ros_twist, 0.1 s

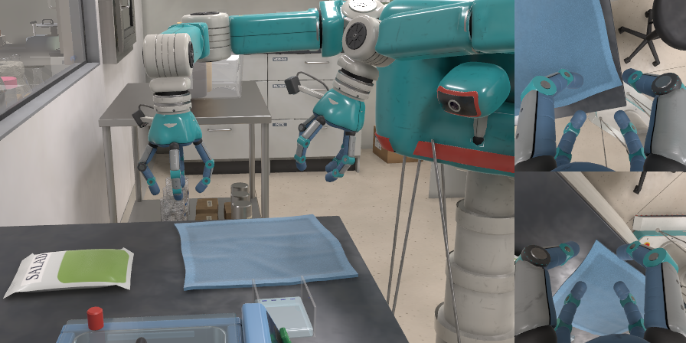R 515 -328 72, -1 4 -100, -70 71 4, 58, tips 0 -39 123, 33 0 123, 0 33 123, -33 0 123. L 367 -157 108, 21 -30 -93, -21 -94 26, 60, tips 0 40 123, 33 0 123, 0 -33 123, -33 0 123. Camera 1172 412 396, -72 -63 -29, -65 76 -1

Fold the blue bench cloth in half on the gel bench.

right_twist: {linear: {x: 0.000, y: 0.004, z: -0.064}, angular: {x: 0.03, y: -0.01, z: 0.35}}
right_gripper: {position: 0.054}
right_thumb: {thumb_x: 0.000, thumb_y: 0.000, thumb_z: 0.000}
right_index: {index_x: -0.020, index_y: 0.000, index_z: -0.005}
right_middle: {middle_x: 0.000, middle_y: -0.020, middle_z: -0.005}
right_ring: {ring_x: 0.020, ring_y: 0.000, ring_z: -0.005}
left_twist: {linear: {x: 0.006, y: -0.057, z: -0.113}, angular: {x: -0.16, y: -0.13, z: -0.07}}
left_gripper: {position: 0.046}
left_thumb: {thumb_x: 0.000, thumb_y: -0.056, thumb_z: -0.026}
left_index: {index_x: -0.134, index_y: 0.000, index_z: -0.038}
left_middle: {middle_x: 0.000, middle_y: 0.134, middle_z: -0.038}
left_ring: {ring_x: 0.134, ring_y: 0.000, ring_z: -0.038}
